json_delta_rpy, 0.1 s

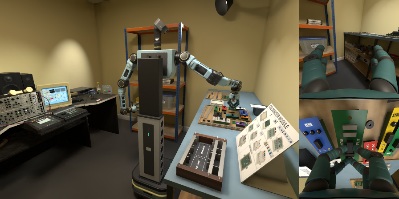R 334 -644 932, 26 -3 -97, 11 99 0, 8, tips 19 -10 130, 19 14 130, -19 5 130, -19 -5 130. L 205 260 848, 83 -54 10, -55 -84 4, 112, tips 19 66 131, 19 -66 131, -19 -66 131, -19 66 131. Base. Camera -1209 -531 1401, 86 42 -28, 43 -90 -2

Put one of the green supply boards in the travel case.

{"right": {"position": {"x": 1.4, "y": 0.2, "z": -0.3}, "rotation": {"roll": 0.0, "pitch": 0.2, "yaw": 0.0}, "grip": 0.00, "thumb": {"thumb_x": 0.0, "thumb_y": 1.1, "thumb_z": -1.1}}, "left": {"position": {"x": 1.1, "y": 0.3, "z": -0.4}, "rotation": {"roll": 0.0, "pitch": 0.2, "yaw": 0.0}}, "base": {"forward": -11.5, "left": -1.6, "turn_left": 0.0}}
